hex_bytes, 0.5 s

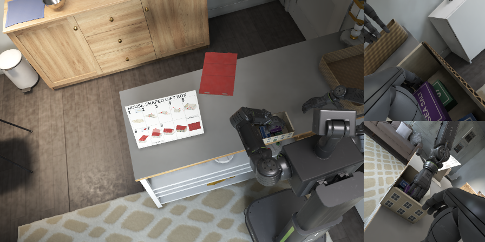R 550 1635 970, -21 98 0, -98 -21 -3, 63, tips 12 2 104, 18 77 105, 3 77 105, -11 77 103, -24 78 91. L 360 1737 924, 0 100 0, -97 0 -24, 80, tips 12 7 104, 17 -86 105, 3 -86 105, -11 -87 102, -23 -85 87. Base. Camera 2518, -10 86 50, 99 12 0

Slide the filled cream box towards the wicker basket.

80080080080080080038B8008008008008008008008008008008008008008008007FA80559E9208117FF020800800800800800800800800800800800800800800800800800800
